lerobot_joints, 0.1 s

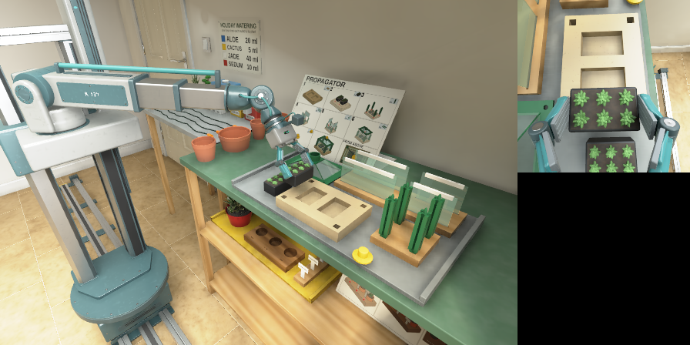R joints -40 87 108 115 -29 -58 -131, 714 443 930, 64 0 -77, 1 -100 0, 79. Torso joints 656. Base. Camera 1199 -114 1343, -67 56 -49, 66 75 -4
{"j1.pos": -40.4, "j2.pos": 86.5, "j3.pos": 107.6, "j4.pos": 115.4, "j5.pos": -28.9, "j6.pos": -57.8, "j7.pos": -130.6, "grip.pos": 82, "t1.pos": 656.5, "forward.pos": 0.0, "left.pos": 0.0, "turn_left.pos": 0.0}

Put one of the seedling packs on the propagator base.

{"j1.pos": -38.2, "j2.pos": 85.6, "j3.pos": 126.4, "j4.pos": 134.1, "j5.pos": -28.3, "j6.pos": -55.7, "j7.pos": -132.3, "grip.pos": 72, "t1.pos": 656.5, "forward.pos": 0.0, "left.pos": 0.0, "turn_left.pos": 0.0}
